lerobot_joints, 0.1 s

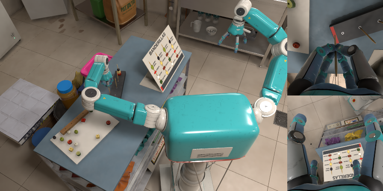R joints 116 55 -69 78 -62 115 146, 439 -205 435, 0 0 -100, 0 100 0, 126, tips 0 -73 123, 72 0 123, 0 72 123, -72 0 123. L joints 64 96 -64 91 -78 86 29, 415 545 166, 1 -1 -100, 95 31 0, 1, tips 0 8 123, 6 0 125, 0 -7 124, -8 0 124. Torso joints 482. Base. Camera -608 288 1313, 62 2 -78, -3 -100 -5
{"right_j1.pos": 116.0, "right_j2.pos": 55.4, "right_j3.pos": -68.6, "right_j4.pos": 77.9, "right_j5.pos": -62.2, "right_j6.pos": 115.4, "right_j7.pos": 146.1, "right_grip.pos": 100, "right_thumb_x.pos": 0.0, "right_thumb_y.pos": -72.6, "right_thumb_z.pos": 123.2, "right_index_x.pos": 72.4, "right_index_y.pos": 0.0, "right_index_z.pos": 123.3, "right_middle_x.pos": 0.0, "right_middle_y.pos": 72.4, "right_middle_z.pos": 123.3, "right_ring_x.pos": -72.4, "right_ring_y.pos": 0.0, "right_ring_z.pos": 123.3, "left_j1.pos": 64.2, "left_j2.pos": 96.0, "left_j3.pos": -64.3, "left_j4.pos": 91.5, "left_j5.pos": -77.8, "left_j6.pos": 85.8, "left_j7.pos": 29.2, "left_grip.pos": 1, "left_thumb_x.pos": 0.0, "left_thumb_y.pos": 7.9, "left_thumb_z.pos": 123.4, "left_index_x.pos": 6.3, "left_index_y.pos": 0.0, "left_index_z.pos": 124.6, "left_middle_x.pos": 0.0, "left_middle_y.pos": -6.8, "left_middle_z.pos": 123.7, "left_ring_x.pos": -7.7, "left_ring_y.pos": 0.0, "left_ring_z.pos": 124.0, "t1.pos": 481.9, "forward.pos": 0.0, "left.pos": 0.0, "turn_left.pos": 0.0}

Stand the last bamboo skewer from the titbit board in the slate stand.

{"right_j1.pos": 116.0, "right_j2.pos": 55.4, "right_j3.pos": -68.6, "right_j4.pos": 77.9, "right_j5.pos": -62.1, "right_j6.pos": 115.4, "right_j7.pos": 146.1, "right_grip.pos": 100, "right_thumb_x.pos": 0.0, "right_thumb_y.pos": -72.5, "right_thumb_z.pos": 123.2, "right_index_x.pos": 72.3, "right_index_y.pos": 0.0, "right_index_z.pos": 123.3, "right_middle_x.pos": 0.0, "right_middle_y.pos": 72.3, "right_middle_z.pos": 123.3, "right_ring_x.pos": -72.3, "right_ring_y.pos": 0.0, "right_ring_z.pos": 123.3, "left_j1.pos": 64.0, "left_j2.pos": 91.5, "left_j3.pos": -64.5, "left_j4.pos": 91.4, "left_j5.pos": -79.7, "left_j6.pos": 84.5, "left_j7.pos": 35.0, "left_grip.pos": 0, "left_thumb_x.pos": 0.0, "left_thumb_y.pos": 6.4, "left_thumb_z.pos": 122.6, "left_index_x.pos": 1.8, "left_index_y.pos": 0.0, "left_index_z.pos": 122.5, "left_middle_x.pos": 0.0, "left_middle_y.pos": -3.1, "left_middle_z.pos": 122.2, "left_ring_x.pos": -3.8, "left_ring_y.pos": 0.0, "left_ring_z.pos": 122.1, "t1.pos": 481.8, "forward.pos": 0.0, "left.pos": 0.0, "turn_left.pos": 0.0}
